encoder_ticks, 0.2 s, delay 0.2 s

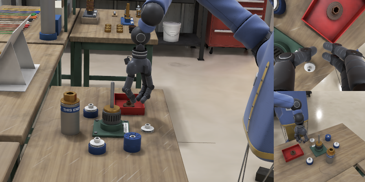R joints 128 21 -116 119 -64 25 -37, 625 -18 88, 1 0 -100, -73 -68 0, 14, tips 0 -18 175, 15 19 177, -15 19 177. Torso joints 452. Camera 491 1727 750, 7 -94 -34, -99 -9 5
3506,2291,729,3406,1322,2333,1626,14,0,-18,175,15,19,177,-15,19,177,452

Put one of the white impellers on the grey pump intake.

3486,2196,774,3402,1349,2330,1677,22,0,-24,177,15,21,178,-15,21,178,451
